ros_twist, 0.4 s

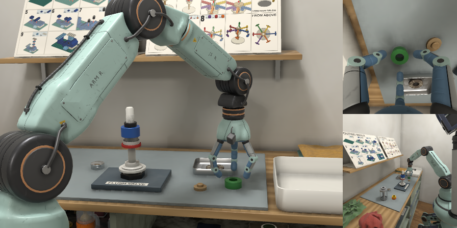R 466 -284 56, 0 1 -100, 41 91 1, 66, tips 0 -41 146, 36 21 146, -35 21 147. Base. Camera -663 -463 450, 94 29 -20, 29 -96 -3

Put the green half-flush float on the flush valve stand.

twist: {linear: {x: 0.001, y: -0.001, z: -0.057}, angular: {x: 0.00, y: 0.00, z: 0.00}}
gripper: {position: 0.046}
thumb: {thumb_x: 0.000, thumb_y: 0.015, thumb_z: 0.000}
index: {index_x: -0.018, index_y: -0.010, index_z: -0.001}
middle: {middle_x: 0.018, middle_y: -0.012, middle_z: -0.004}
cmd_vel: {linear: {x: 0.000, y: 0.000}, angular: {z: 0.000}}
